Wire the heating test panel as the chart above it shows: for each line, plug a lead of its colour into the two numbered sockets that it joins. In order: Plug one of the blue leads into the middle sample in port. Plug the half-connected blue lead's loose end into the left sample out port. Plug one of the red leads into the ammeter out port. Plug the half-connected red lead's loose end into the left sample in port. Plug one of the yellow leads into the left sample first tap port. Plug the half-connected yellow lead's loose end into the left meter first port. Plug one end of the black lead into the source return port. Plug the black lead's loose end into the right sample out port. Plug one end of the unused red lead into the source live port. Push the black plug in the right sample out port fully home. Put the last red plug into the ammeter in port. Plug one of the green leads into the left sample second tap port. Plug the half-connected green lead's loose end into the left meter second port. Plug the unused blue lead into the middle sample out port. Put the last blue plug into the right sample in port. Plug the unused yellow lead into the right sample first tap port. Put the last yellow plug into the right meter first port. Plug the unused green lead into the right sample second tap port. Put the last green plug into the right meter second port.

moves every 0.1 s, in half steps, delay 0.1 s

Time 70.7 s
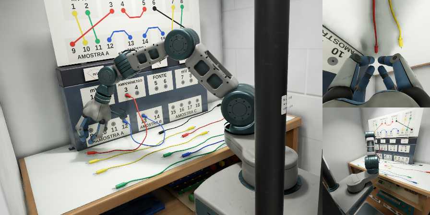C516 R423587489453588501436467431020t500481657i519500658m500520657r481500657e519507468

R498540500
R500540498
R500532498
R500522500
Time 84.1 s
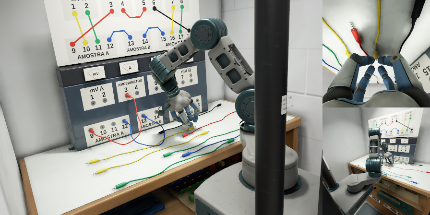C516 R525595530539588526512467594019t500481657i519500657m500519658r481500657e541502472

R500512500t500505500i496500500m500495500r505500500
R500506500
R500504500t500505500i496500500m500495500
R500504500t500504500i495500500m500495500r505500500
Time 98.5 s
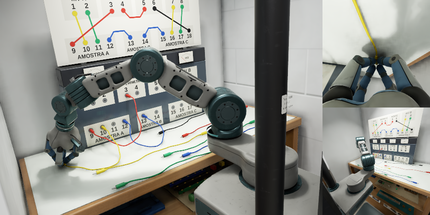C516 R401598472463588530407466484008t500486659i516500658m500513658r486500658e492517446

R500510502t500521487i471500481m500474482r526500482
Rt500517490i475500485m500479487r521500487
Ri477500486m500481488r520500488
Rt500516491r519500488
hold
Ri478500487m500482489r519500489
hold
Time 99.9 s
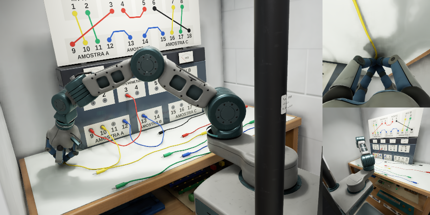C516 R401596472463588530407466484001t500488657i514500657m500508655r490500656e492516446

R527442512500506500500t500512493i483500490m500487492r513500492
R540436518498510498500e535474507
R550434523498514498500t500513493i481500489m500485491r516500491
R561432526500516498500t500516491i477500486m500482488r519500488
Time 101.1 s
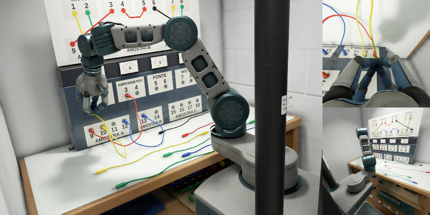C516 R434556488474589536406468511000t500489657i514500657m500507655r491500656e517498449

R509488535t500522485i467500477m500474480r528500479
R497500530500504498500t500519489i472500482m500478485r523500484
R494504523t500514492i479500488m500485491r516500490
R493504515t500512494i482500490m500488493r513500492
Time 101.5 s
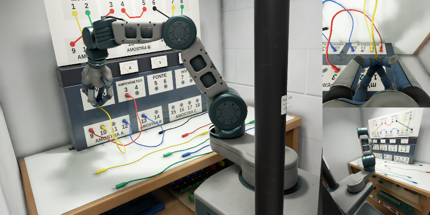C516 R436553495477590537406469516000t500489657i514500657m500508655r490500656e516498451

R495502507
R498500502r514500492
hold
hold
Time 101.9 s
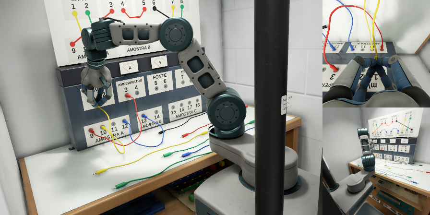C516 R435554497477590537406469516001t500488658i514500657m500508656r490500656e515498452

R500500502
hold
hold
hold
hold
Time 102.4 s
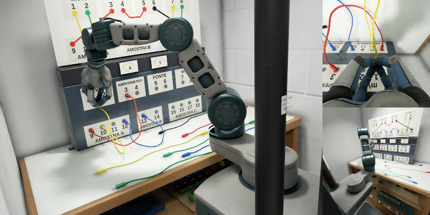C516 R435554497477590537406469516001t500488658i514500657m500508656r490500656e515498452

R500500498
hold
R500500496
hold
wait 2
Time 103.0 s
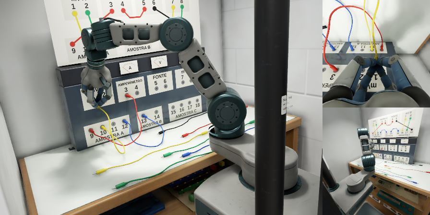C516 R435554497477590537406469516001t500489658i514500657m500508656r490500656e515498452

hold
R499500506
R495500513500502500500
R490500521500504500500
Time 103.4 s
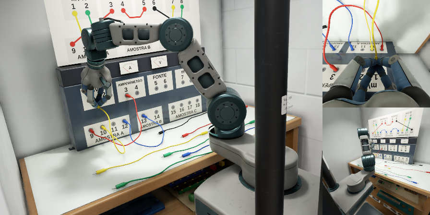C516 R435554498477590537406469516001t500489658i514500657m500508656r490500656e515499452

R487500527500506500500
R488498527
R490498523500504502500
R492500517
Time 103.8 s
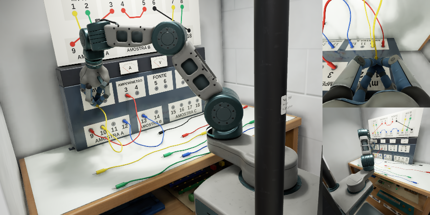C516 R432553503478590538407469520001t500489658i514500657m500508656r490500656e510500453

R493500511
R495500507
R497498506t500513493i480500489m500486491r516500491
Rt500516491i477500486m500482488r519500488
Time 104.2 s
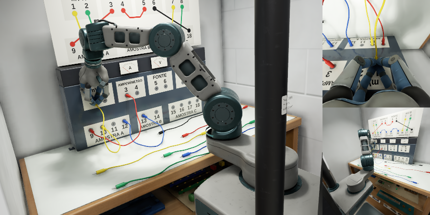C516 R431553505478590538407469521001t500488658i514500657m500508656r490500656e508502454

R499500506502500500500t500518489i474500483m500479486r523500485
Rt500520487i470500480m500476483r526500482
R498500504t500522485i467500477m500473480r529500479
Rt500524484i465500474m500470477r531500476
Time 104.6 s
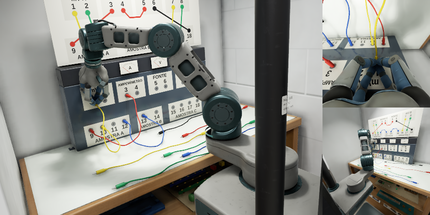C516 R431553505479590538407469520000t500489657i514500657m500508655r490500656e507502454

R498500504504500502500m500471477
R496500504511500505500
R497498506513500509500
R495498509515500511500
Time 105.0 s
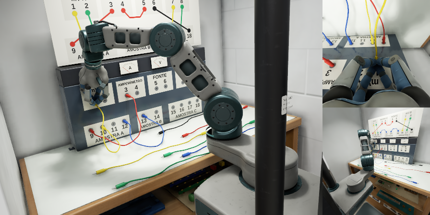C516 R431554505477588542408466519000t500489657i514500657m500507655r490500656e508501453

R491498515513500507500
R490498519
R488498521
R490500521
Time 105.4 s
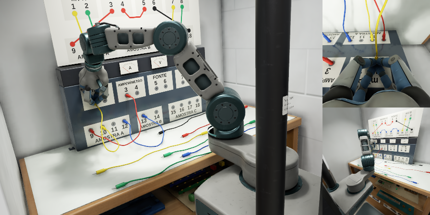C516 R430553507474584547409463517000t500489657i514500657m500507655r490500656e510501453

R492500519502500504500
hold
R493500515
R497500508
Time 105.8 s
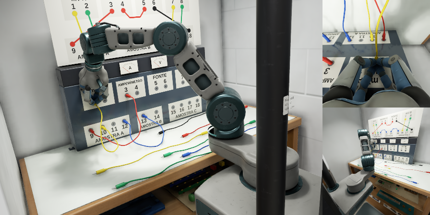C516 R430553507474585546409463516000t500489657i514500657m500507655r490500656e510501453

R500500504
R504500500
R504500500e506504503
R502500498
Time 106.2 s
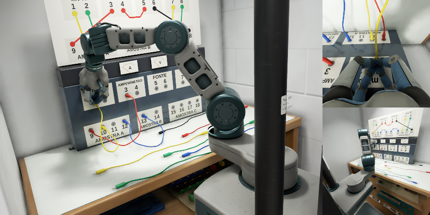C516 R430553507473584547409461517000t500489657i514500657m500507655r490500656e512500453

hold
hold
Rm500472478r530500477
Rt500516489i474500483m500481486r521500485
Rt500502497i492500495m500499498r504500497
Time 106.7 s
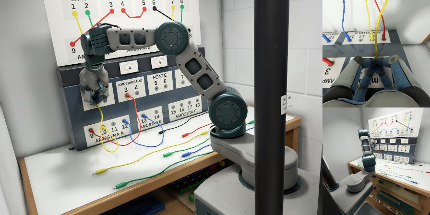C516 R430553507473584548409461517000t500489657i514500657m500507655r490500656e512501453

Rt500493500i504500500m500511502r492500502
Rt500492501i505500500m500511503r491500502
Rt500492501i506500500m500509502
Ri505500501m500507502
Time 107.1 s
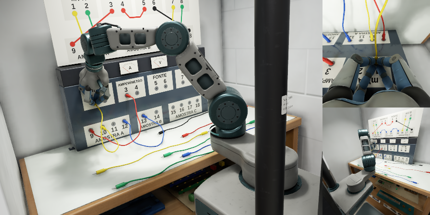C516 R430553506473584548409461516013t500482657i517500657m500514656r485500656e512501453

Rt500499500m500506502r495500501
R500500504t500501500i500500501m500507502
Rt500502500i499500500m500507503r495500502
Rm500507503r495500502
Rm500508503
Rm500508503r495500502
R498498504
R500494502m500509504
R504488500r495500503
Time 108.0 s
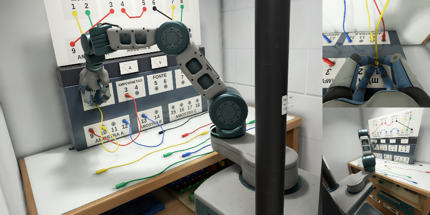C516 R431553506473584547409462516017t500481657i519500658m500517656r482500657e512501453

R513484493500496500500m500509504
R523484488500490500500
R538484480500482498500m500502500r502500499
R550486475500474498500m500496498r503500498
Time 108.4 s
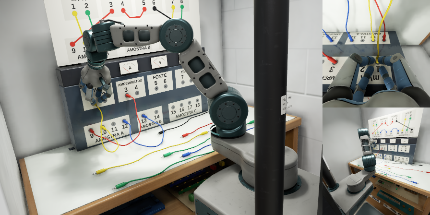C516 R433551504472584547409462513025t500481657i519500658m500525660r477500659e516499453

R562490476500468496500m500494498r504500498
R569496482500464496500m500495498
R571498489500462496500
R572500501500462496500
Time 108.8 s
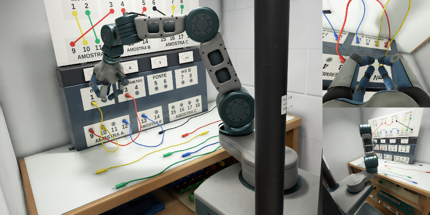C516 R445549499464584540407464492021t500481657i519500658m500521658r480500658e536493454

R572500513500462496500
R571500526500460496500
R569498534500460496500
R570498540500460496500
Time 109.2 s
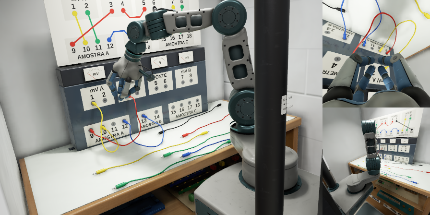C516 R460549501456585530412466466019t500481657i519500658m500520658r481500658e556491456

R568498542500462496500
R568498542502462498500
R568498542502460498500
R570500542502460498500
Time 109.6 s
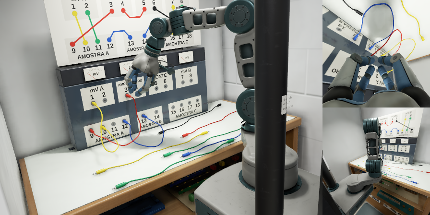C516 R475548509451586518424469442019t500481657i519500658m500519657r481500658e566491458

R570500544502462498500
R568502542502462498500
R560510539502460498500
R549522534502460498500
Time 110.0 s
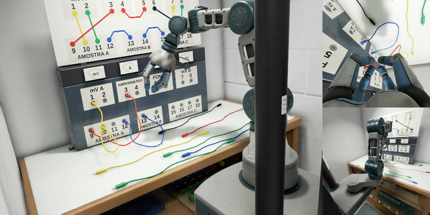C516 R489548517449586506443472423019t500481657i519500658m500519657r481500658e571492465

R537536527502462500500
R524548522502462500500
R511562515504462500500
R499572510504462500500
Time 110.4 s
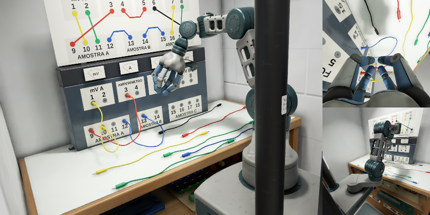C516 R498555523450586493468474409019t500481657i519500658m500519657r481500658e570497476

R497576508504462500500
R495574511504464500500e484540548
R493572513502470500500
R493566511502476500500
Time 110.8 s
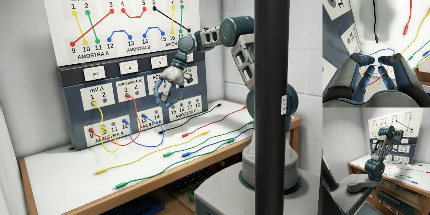C516 R497571525454587482495477403019t500481657i519500658m500519657r481500658e567504486

R491556513502482500500
R491544513502490500500
R493528513502496500500
R495516507
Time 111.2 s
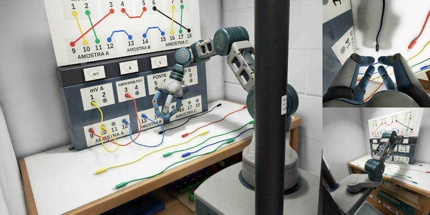C516 R496583527457587476508477403019t500481657i519500658m500519657r481500658e563511493

hold
R500502502
hold
R500500500
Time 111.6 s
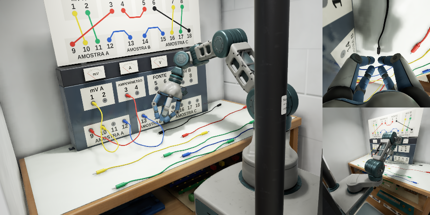C516 R495586528457587476509478403019t500481657i519500658m500519657r481500658e562512494

hold
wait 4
R500500502
hold
hold
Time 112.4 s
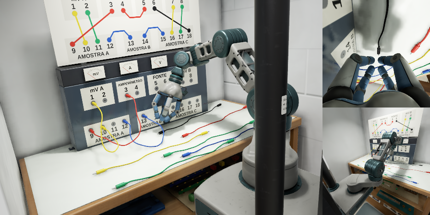C516 R495586528457587476509478403019t500481657i519500658m500519657r481500658e563512494

hold
R498508496
R497518492
R495532490
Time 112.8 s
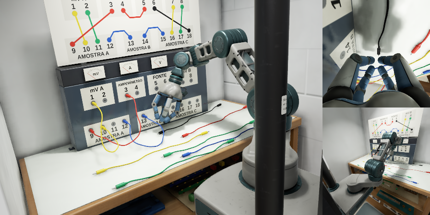C516 R495587528457587476509478403019t500481657i519500658m500519657r481500658e562512494

R493542491
R493542493
R495534494
R498520498
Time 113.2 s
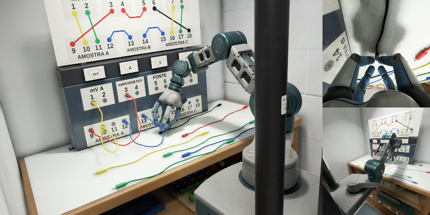C516 R493595526457587476509478403019t500481657i519500658m500519657r481500658e562514494

R500510502t500505500i495500500m500495500r505500500
R500506502
R500504500t500505500i495500500m500495500r505500500
R498504498t500504500i495500500m500495500r505500500
